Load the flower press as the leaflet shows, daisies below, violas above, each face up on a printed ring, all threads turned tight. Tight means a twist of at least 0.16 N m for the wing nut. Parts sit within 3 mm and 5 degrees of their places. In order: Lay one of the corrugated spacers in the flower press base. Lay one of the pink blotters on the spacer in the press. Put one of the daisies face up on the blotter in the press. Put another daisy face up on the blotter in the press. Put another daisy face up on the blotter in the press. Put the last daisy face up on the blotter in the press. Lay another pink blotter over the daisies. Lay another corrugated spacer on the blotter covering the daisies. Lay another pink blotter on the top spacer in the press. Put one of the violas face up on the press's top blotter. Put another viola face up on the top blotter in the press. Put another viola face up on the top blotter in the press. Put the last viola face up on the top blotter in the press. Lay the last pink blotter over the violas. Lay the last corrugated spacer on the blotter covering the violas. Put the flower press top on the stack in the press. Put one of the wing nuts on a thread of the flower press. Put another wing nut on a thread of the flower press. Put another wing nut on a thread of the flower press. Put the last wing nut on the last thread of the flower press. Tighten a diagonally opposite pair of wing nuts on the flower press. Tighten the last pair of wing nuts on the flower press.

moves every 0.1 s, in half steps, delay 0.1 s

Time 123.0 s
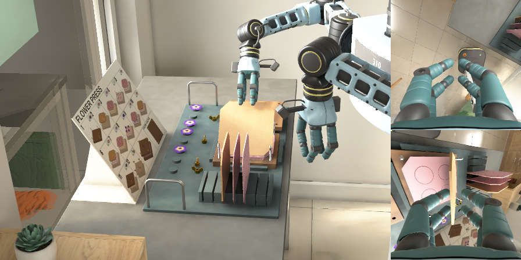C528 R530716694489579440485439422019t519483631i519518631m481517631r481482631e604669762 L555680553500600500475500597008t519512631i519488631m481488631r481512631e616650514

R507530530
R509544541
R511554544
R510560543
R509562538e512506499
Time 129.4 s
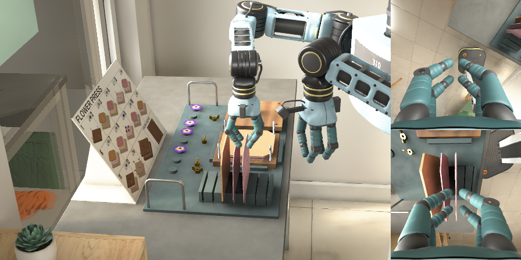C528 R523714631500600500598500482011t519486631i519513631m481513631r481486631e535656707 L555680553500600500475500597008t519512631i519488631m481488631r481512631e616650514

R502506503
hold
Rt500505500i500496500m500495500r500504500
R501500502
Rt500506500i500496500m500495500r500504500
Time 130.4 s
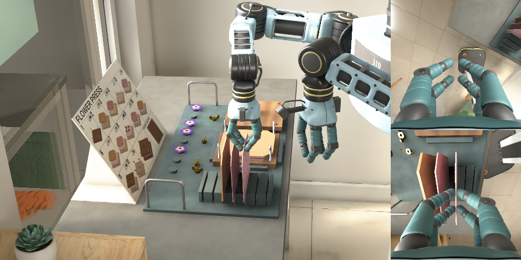C528 R523716632500600500598500482000t519493632i519508631m481508632r481492631e535656707 L555680553500600500475500597008t519512631i519488631m481488631r481512631e616650514

Rt500509496i500490495m500488495r500509495
Ri500490495
Rr500507496
R502492503
R502464506
R503428510
R507388525e514450522
R511366547
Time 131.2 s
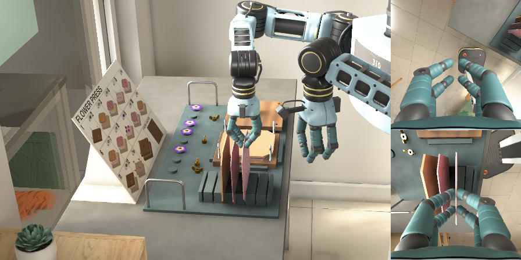C528 R523712632500600500598500482000t519494631i519508631m481507631r481494630e535655708 L555680553500600500475500597008t519512631i519488631m481488631r481512631e616650514

R518384589
R525420632
R532460664
R534482680500502497500
R531498677495518494500
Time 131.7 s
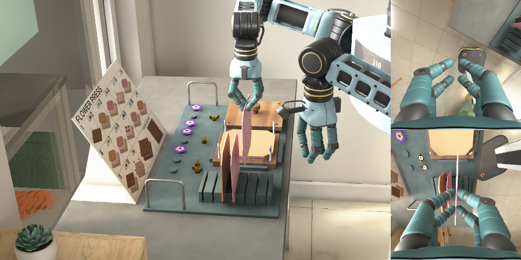C528 R526693649499600499598501482000t519495631i519508631m481507631r481493630e542648724 L555680553500600500475500597008t519512631i519488631m481488631r481512631e616650514

R528508662488538487500
R520514628478558481500t500507497m500491496r500509496
R511518594473572478500
R505520566469580476500
R502520552469584476500
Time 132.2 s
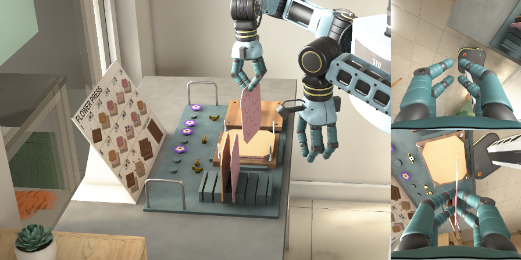C528 R531694678505599488591490459000t519495631i519508631m481507631r481493630e563657750 L555680554500600500475500597008t519512631i519488631m481488631r481512631e616650514

R501520544468586474500
R501520542469586476500
R501520542466586475500
R501520542467584477500
R501520542467584477500e600532522
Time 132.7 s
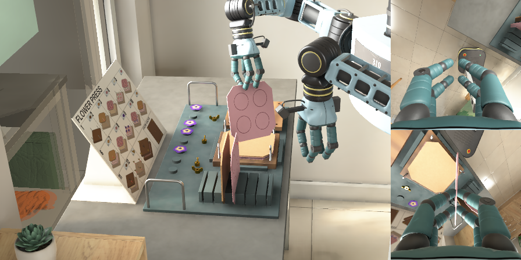C528 R531698686507593463551465422000t519495631i519508631m481507631r481493630e580664759 L555680553500600500475500597008t519512631i519488631m481488631r481512631e616650514

R502524539467584477500e601530517
R502536536469580479500e601532511
R503552533470572480500
R503568523479550486500
R502576513488530491500
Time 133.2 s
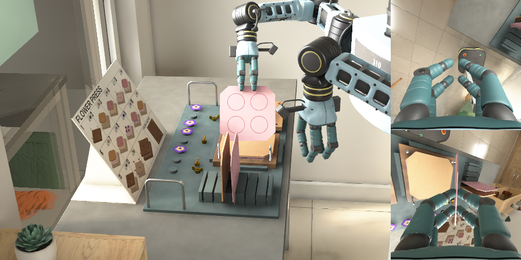C528 R530704693494582443498443418000t519495631i519508631m481507631r481493630e600670762 L555680554500600500475500597008t519512631i519488631m481488631r481512631e616650514

R504562505
R502542503
R503520500
hold
Ri500489495m500492497
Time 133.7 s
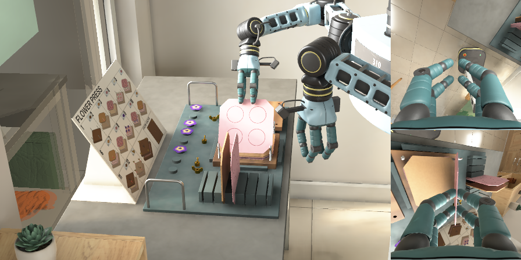C528 R530715695489579440485439422000t519495631i519508631m481507631r481493630e605670762 L555680553500600500475500597008t519512631i519488631m481488631r481512631e616650514

hold
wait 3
R503498498
hold
hold
hold
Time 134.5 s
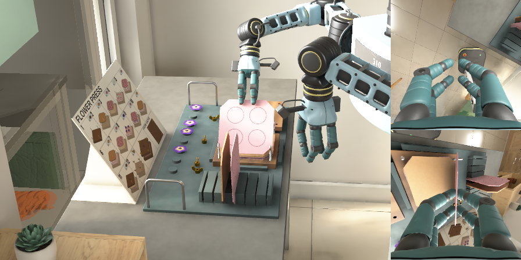C528 R530715695489579440485439422000t519495631i519508631m481507631r481493630e605670762 L555680553500600500475500597008t519512631i519488631m481488631r481512631e616650514

Rt500505498i500492496m500494497r500507497
Rt500502499i500497499m500498499r500502499
Rt500499500i500501500m500501500r500499500
Rt500497500i500503500m500503500r500497500
Rt500495500i500505500m500505500r500495500
Rt500488499i500511499m500511499r500488500
Rt500490500i500507500m500508500r500492501
Rt500494500
Rr500499500
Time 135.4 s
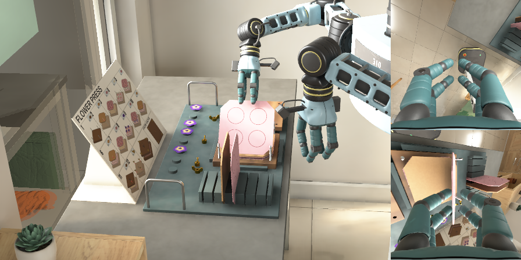C528 R530715695489579440485439422017t519484631i519517631m481516631r481483631e605670762 L555680553500600500475500597008t519512631i519488631m481488631r481512631e616650514

hold
R501502502
R505514514
R506530528
R509544538e524506499
R510554543e520510497
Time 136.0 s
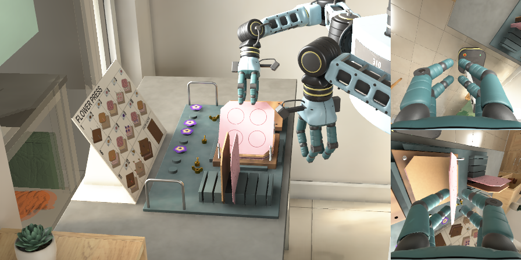C528 R530717696489579440485439422019t519482631i519518631m481517631r481482631e606670762 L555680553500600500475500597008t519512631i519488631m481488631r481512631e616650514

R510558543
R509562538
R509564536
R507566530
R507568525
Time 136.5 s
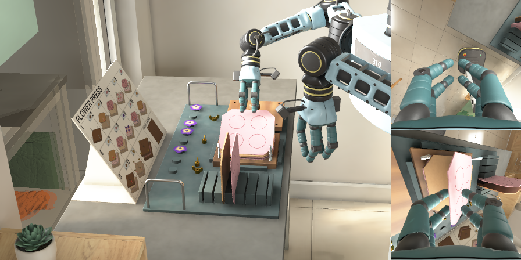C528 R532728704489579439486438423019t519482631i519518631m481517631r481482631e609671762 L555680554500600500475500597008t519512631i519488631m481488631r481512631e616650514

R507568522e493506500
R508554527
R507538532
R507524522
R504520509
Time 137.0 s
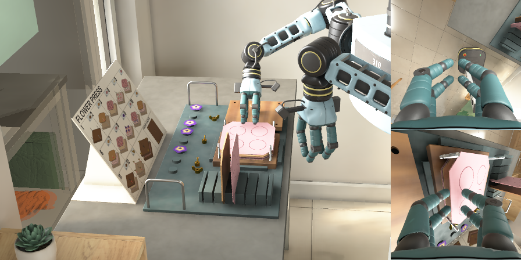C528 R533740709489579439486438423019t519482631i519518631m481517631r481482631e609672762 L555680554500600500475500597008t519512631i519488631m481488631r481512631e616650514

R502514496
R499508488
R498502487
R500500487
hold
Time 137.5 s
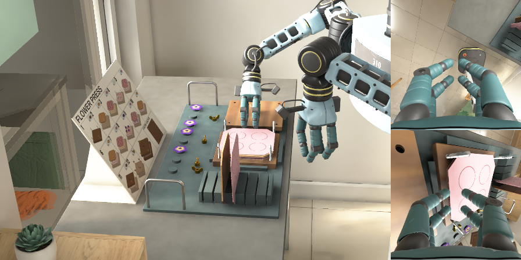C528 R533743709489579440485439422019t519482631i519518631m481517631r481482631e608671762 L555680553500600500475500597008t519512631i519488631m481488631r481512631e616650514

hold
hold
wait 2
R502470506
R499444516501496502500t500494500i500506500m500506500r500494500
R480430540508476507500t500488500i500512500m500513500r500488500
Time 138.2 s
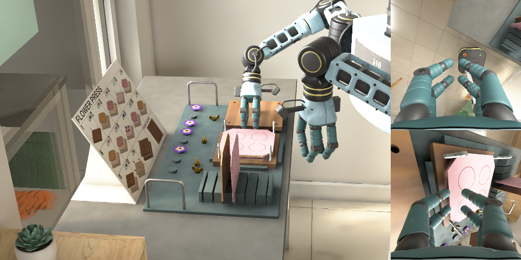C528 R533743709489579440485439422019t519482631i519518631m481517631r481482631e607671762 L555680554500600500475500597008t519512631i519488631m481488631r481512631e616650514

R458436564518454511500e457498503
R437454583526434515500r500492500e417494503
R423472591532424519500e399488499
R420484593533420520500e391486492
R419488592536418521500
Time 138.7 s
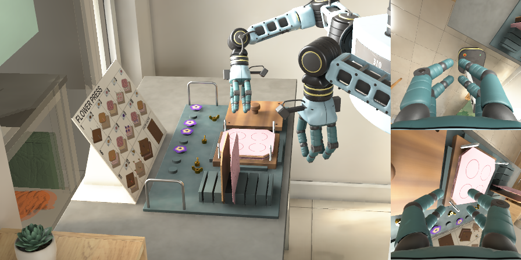C528 R525732721499585448513448416042t519470631i519529631m481530631r481471631e600670762 L555680554500600500475500597008t519512631i519488631m481488631r481512631e616650514

R420490593536418521500
R420492593536418521500
R420494593536416521500
R420494593537416522500
R420494593539416521500
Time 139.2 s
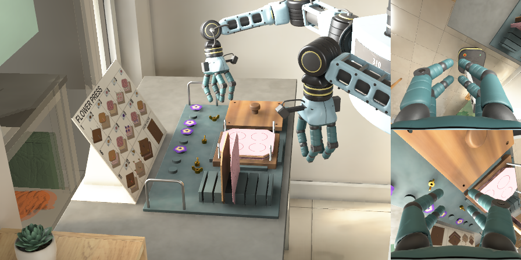C528 R510731739510595470563471428043t519470631i519530631m481530631r481470631e580667759 L555680554500600500475500597008t519512631i519488631m481488631r481512631e616650514

R422496592539418521500
R425512590537420522500
R431530585536426521500
R450552560526444515500
R472566536
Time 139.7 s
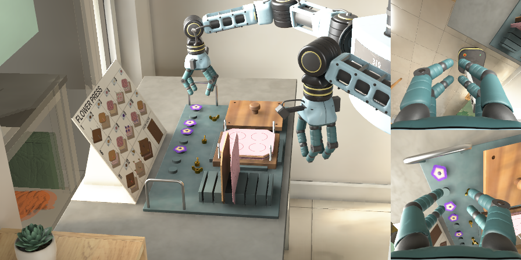C528 R494732758505600497595494468043t519470631i519530631m481530631r481470631e567665753 L555680554500600500475500597008t519512631i519488631m481488631r481512631e616650514

R489554516
hold
R501512502502498503500
hold
hold
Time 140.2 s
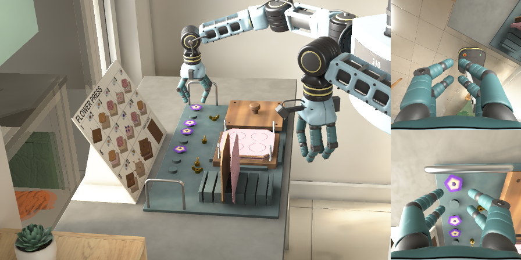C528 R490741763502600505598499482043t519470631i519530631m481530631r481470631e563667751 L555680554500600500475500597008t519512631i519488631m481488631r481512631e616650514

hold
hold
R501516517
R501534532
R501552537
R502556529
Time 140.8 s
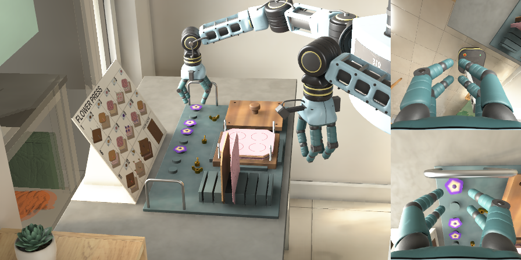C528 R490744765501600505598500482043t519470631i519530631m481530631r481470631e563668750 L555680554500600500475500597008t519512631i519488631m481488631r481512631e616650514

R501546517
R503530508
R502514503
R503504500
hold
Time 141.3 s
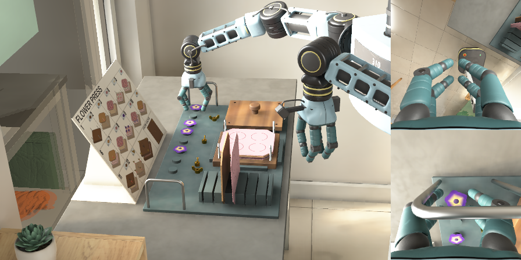C528 R490752769501600505598500482043t519470631i519530631m481530631r481470631e560671748 L555680554500600500475500597008t519512631i519488631m481488631r481512631e616650514

Rt500505500i500495500m500495500r500505500
hold
Rt500505500i500495500m500495500r500505500
Rt500506500i500495500m500495500r500505500
Rt500506500i500495500m500495500r500505500
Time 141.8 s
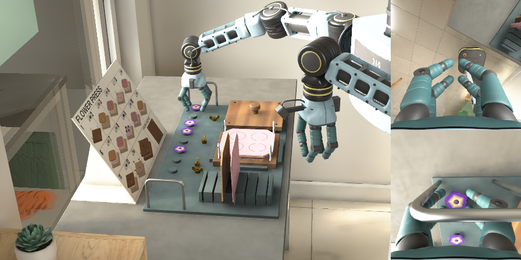C528 R490752769501600505598500482035t519475631i519526631m481526631r481474631e560671748 L555680554500600500475500597008t519512631i519488631m481488631r481512631e616650514

Rt500506500i500495500m500495500r500505500
Rt500506500i500495500m500495500r500505500
Rt500501500i500499500m500499500r500501500
Rt500503499i500496499m500496499r500503499
hold
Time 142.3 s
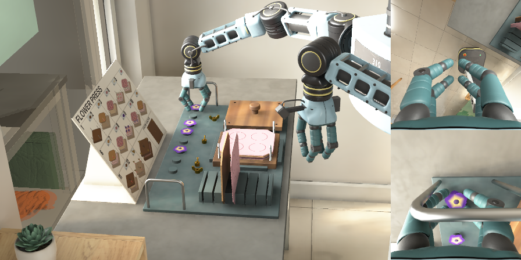C528 R490752769501600505598500482025t519481632i519522632m481523632r481479631e560671748 L555680554500600500475500597008t519512631i519488631m481488631r481512631e616650514

hold
R502464496t500502499
R502424493
R503376488
R511350474
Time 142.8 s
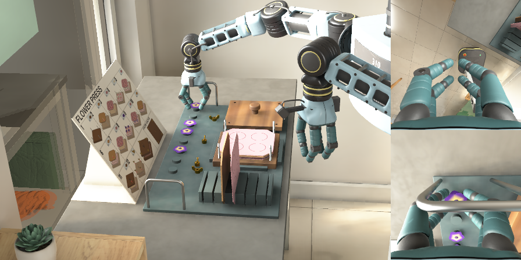C528 R490749768501600505598500482024t519481631i519521631m481522631r481479631e561669749 L555680554500600500475500597008t519512631i519488631m481488631r481512631e616650514

R529368435
R552406393
R570454357
R581484338
R583502329
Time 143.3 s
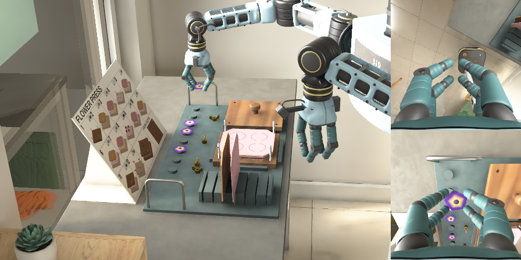C528 R496727755500600506598501482024t519481631i519521631m481522631r481479631e572665756 L555680554500600500475500597008t519512631i519488631m481488631r481512631e616650514

R587508326
R587512323
R588514325
R587518326
R581526338e453492478 Le500502500
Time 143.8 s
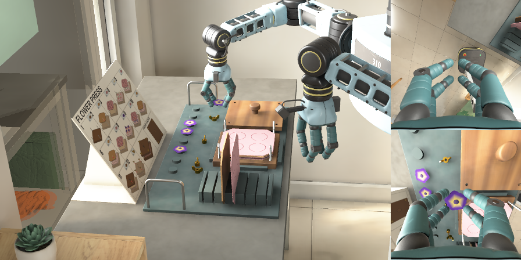C528 R511728722500600507598501482024t519481631i519521631m481522631r481479631e576666758 L555680554500600500475500597008t519512631i519488631m481488631r481512631e616650514

R562544377e453494478
R542558423e460496480
R522550463
R512532486
hold
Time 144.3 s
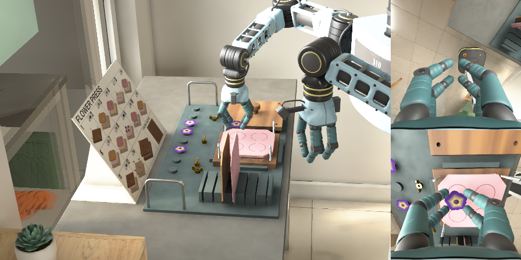C528 R522736699501600506598500482024t519481631i519521631m481522631r481479631e569665754 L555680553500600500475500597008t519512631i519488631m481488631r481512631e616650514

hold
hold
hold
R502514499
R502528499
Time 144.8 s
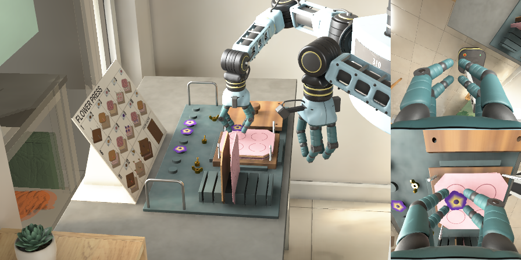C528 R522738699501600505598500482024t519481631i519521631m481522631r481479631e569665754 L555680553500600500475500597008t519512631i519488631m481488631r481512631e616650514

R502530499
R503522500t500502500i500497499m500497499r500502500
R503512500t500501500i500499500m500499500r500501500
Rt500499500i500501500m500501500r500499500
Rt500497500i500504500m500504500r500497500
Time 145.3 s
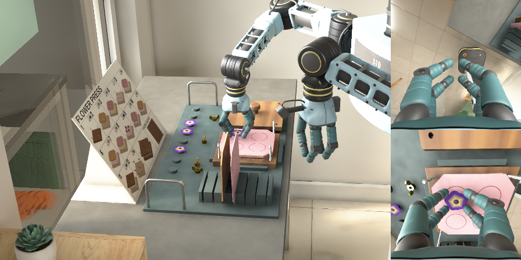C528 R522743699501600505598500482025t519480631i519521631m481523631r481478631e567666753 L555680553500600500475500597008t519512631i519488631m481488631r481512631e616650514

Rt500496500i500505500m500505500r500496500
hold
Rt500497500i500501500m500501500
Rm500499500
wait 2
R501468502
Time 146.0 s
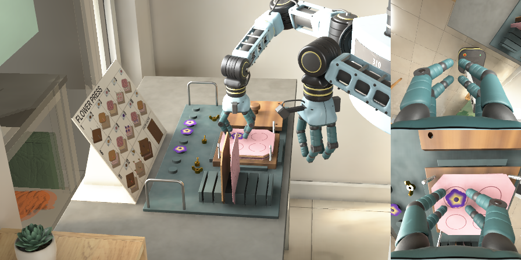C528 R522743699501600505598500482034t519475631i519526631m481526632r481474631e567666753 L555680553500600500475500597008t519512631i519488631m481488631r481512631e616650514

R495440506t500495500i500505500m500504500r500495500
R469422536498500501500
R438428570r500496500
R409450605496500501500
R390472623
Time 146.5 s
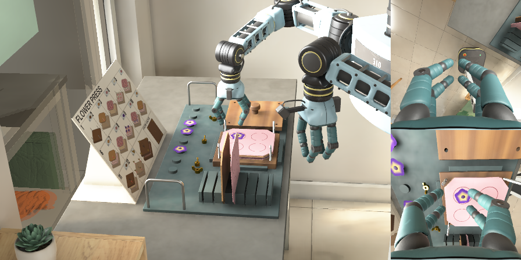C528 R517732705500600504598500482043t519470631i519530631m481529632r481470631e570665755 L555680553500600500475500597008t519512631i519488631m481488631r481512631e616650514

R382488635496500501500
R378498638497500502500
R383514634497500502500e450492470 Le500500500
R394532621498500504500
R424554588
